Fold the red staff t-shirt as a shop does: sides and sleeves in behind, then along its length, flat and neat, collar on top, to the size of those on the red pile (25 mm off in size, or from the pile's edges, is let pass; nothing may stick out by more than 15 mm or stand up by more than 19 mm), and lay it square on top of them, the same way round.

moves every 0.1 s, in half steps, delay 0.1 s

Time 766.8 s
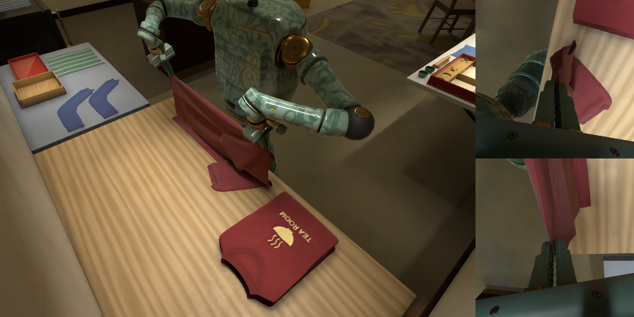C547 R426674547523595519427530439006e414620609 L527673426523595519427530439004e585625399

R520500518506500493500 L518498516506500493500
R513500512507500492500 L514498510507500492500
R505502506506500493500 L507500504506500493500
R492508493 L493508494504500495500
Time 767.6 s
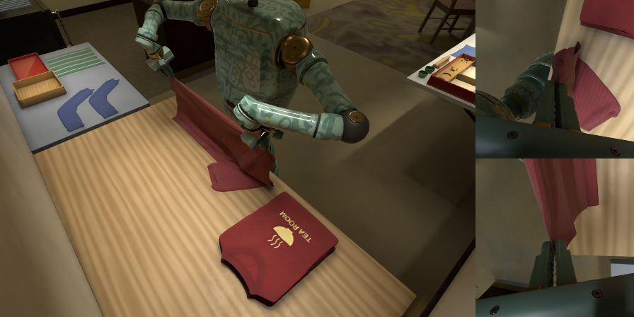C547 R425678547528593524429537441006e413622606 L526677425529592525429538441004e582627398

R470526474500500500500 L468526474e475530499
R471526477 L471526477
R471526477 L473526478
R471526477 L473526478
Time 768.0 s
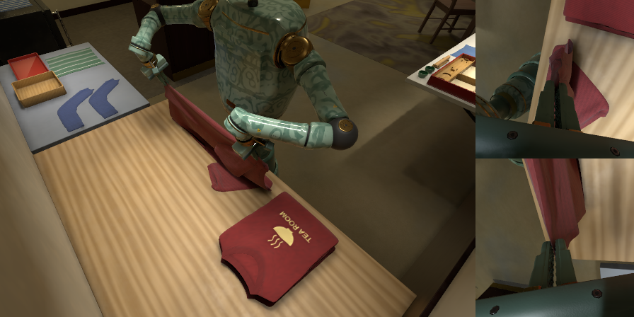C547 R418685541529593524429538441006e409628599 L519684419529592525429538441004e575635397

R473526479 L473528478
R475528480 L475530478
R475528480 L475528478
R475530480 L475528480
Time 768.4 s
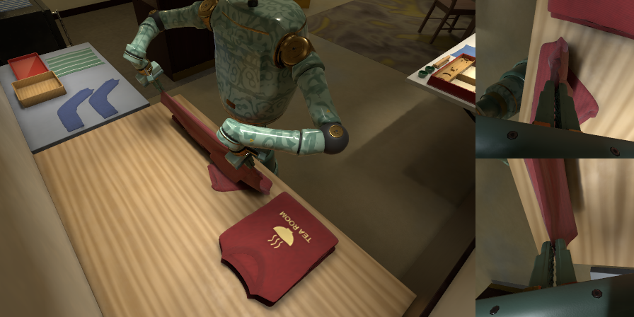C547 R413690536529593525429538441006e408632595 L514689415529592525429538441004e571638397

R475532480 L477532481
R477532481 L478534481
R478532483 L478534481
R478532483 L478532481
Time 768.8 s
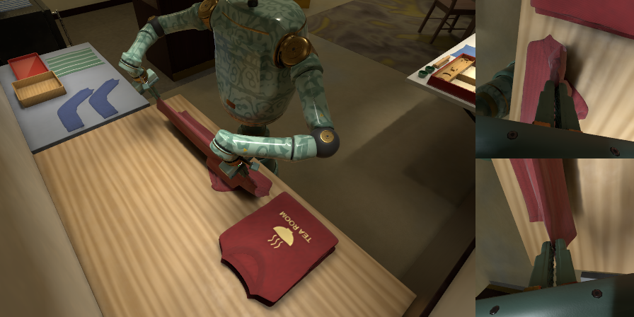C547 R408697532529593525429538441006e407636589 L509696411529592525429538441004e566643398

R478534483 L478532483
R478532483 L478532483
R476532482 L478532481
R477530481 L477532481
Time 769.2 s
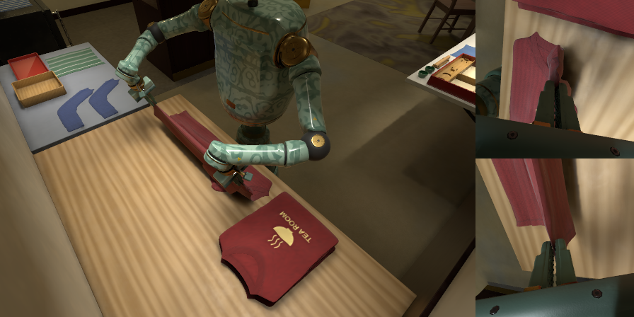C547 R403704528529593524429538441006e407641584 L504703407529592525429538441004e561648400

R477530481 L477532481
R477530481 L477530481498500501500e475528515
R477530481 L477530479
R475530480 L475530478
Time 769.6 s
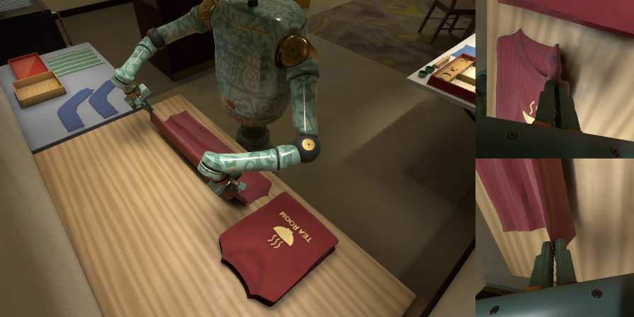C547 R398711524529593524429538441006e407645578 L499710403529593524429538440004e555653402

R475528480 L475528478
R473528479 L473526479
R473526479 L473526479498500501500
R473526478498500501500 L471526477497500503500
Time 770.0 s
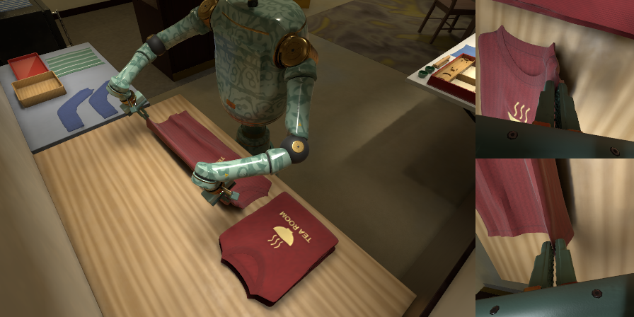C547 R392718519529593524429538441006e408649570 L493716398529593524429538440004e548657405

R473526478497500503500 L474528476
R473528479 L475528478
R475530480499500504500 L475528480497500503500
R475530480 L475530480
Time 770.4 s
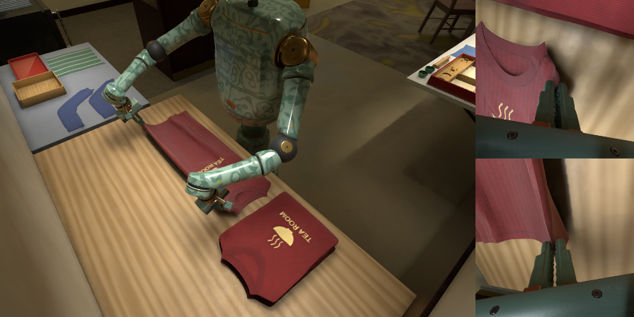C547 R387724515528593523429536440006e409652561 L488722393528593524429537440004e540659408

R475530480 L477532479
R475530480499500504500 L475532478498500501500
R477530481 L475530478
R480526484 L478524481
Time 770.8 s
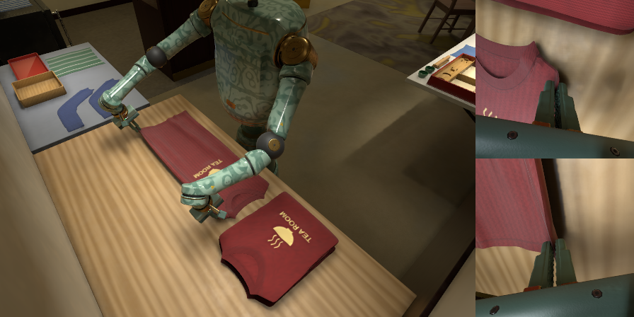C547 R381730510527594523428535440006e411654550 L483729389527594523428535440004e530659412

R483520487 L484518485498500501500
R488512490 L488512490
R493506496 L493506494
R496502499 L499502498
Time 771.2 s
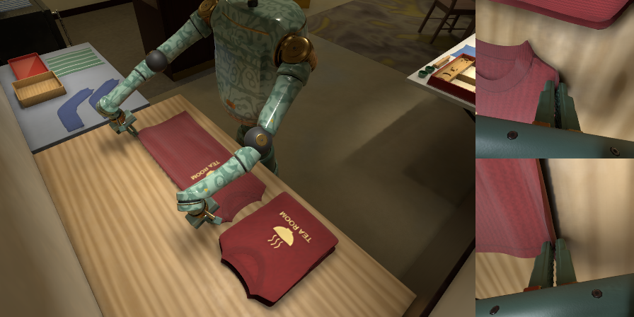C547 R378734507526594522428535440006e414653538 L479733386526594522428534439004e520656415

hold
hold
hold
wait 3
R503496503 L504496501
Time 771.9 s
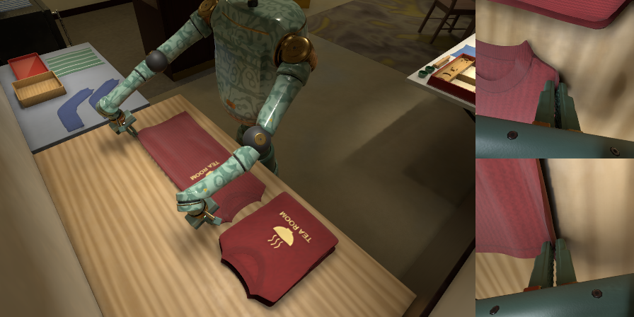C547 R378735507526594522428534440006e415652536 L479733386526594522428534439004e519656415

R505490504 L507492504
R510482509 L512484510
R515474513 L516476515
R523466519498500499500 L523466521
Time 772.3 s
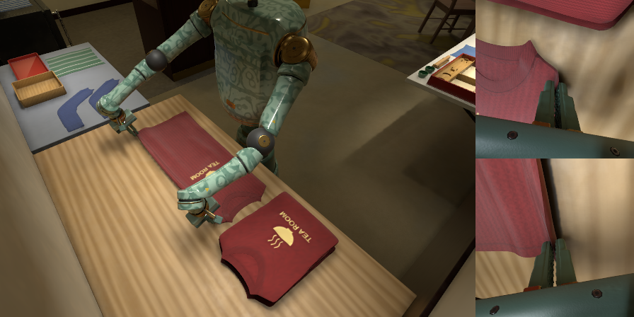C547 R379733508526594523428534440006e413653542 L480732386526594522428534439004e523658414

R529458523 L530460526
R531454528 L536456527
R533452529 L537454530
R535452529501498498500 L537454530
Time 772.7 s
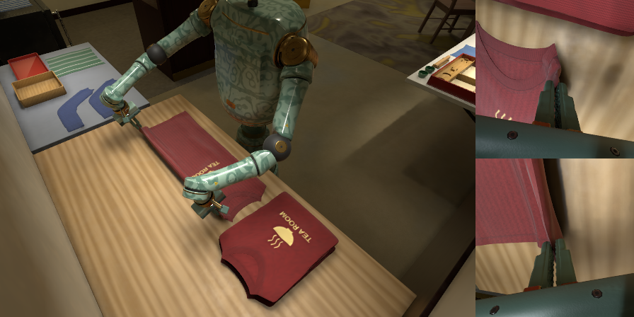C547 R384725512525594522428533440006e410653558 L486724391526594521428533439004e537660410

R533452529 L535454529
R535454529 L535454529
R535454529 L535454529
R535454529 L537456530
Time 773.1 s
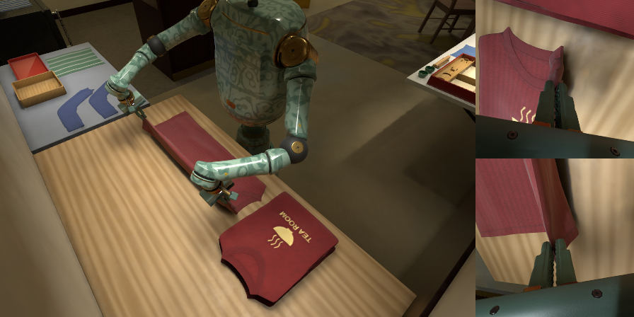C547 R391715518525594522428533439006e408649571 L493714397526594521428533439004e549657406

R535454529 L535454529
R535454529 L535454529
R535454529 L535454529
R535454531 L537456530
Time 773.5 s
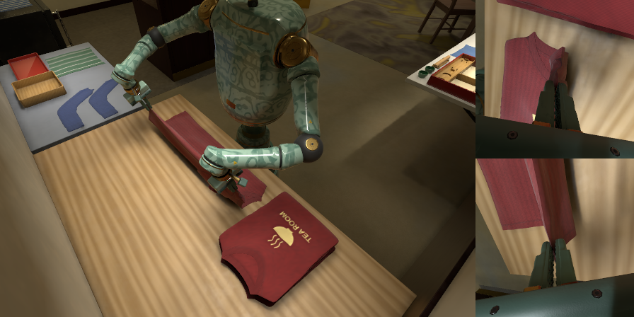C547 R399706525526594522428534439006e407644581 L500705404526594521428533439004e558651402

R535456531 L536454527
R535456529 L536454527e532472491
R535454529 L535454529
R535452529 L535454529
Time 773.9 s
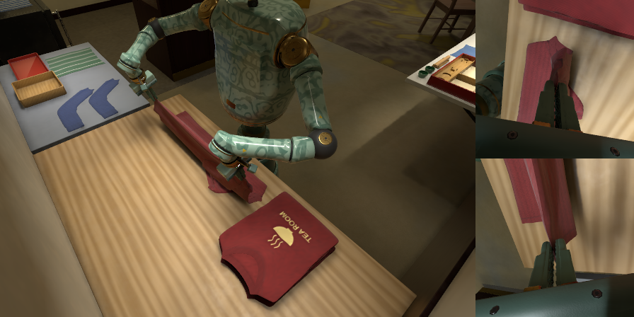C547 R406696531526594522428534439006e407637589 L507695410526594521428533439004e566645399

R535454529 L536454527
R533454529 L534454527
R533452529 L534452527
R531450528 L532450526503500497500
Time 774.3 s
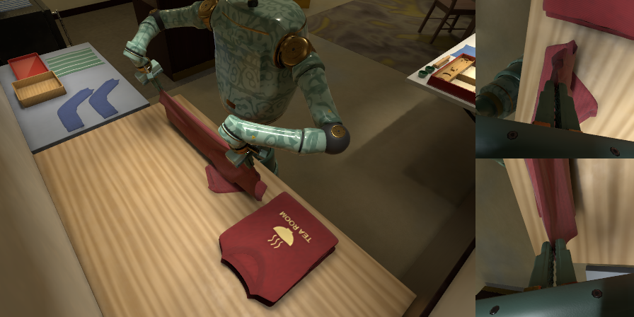C547 R413687537526594522428534439006e409630597 L515686416526594521428533439004e573638398

R532450526 L532450526
R530450526502500499500 L530450526
R530450526503500497500 L531450524
R530448526 L529448523503500497500
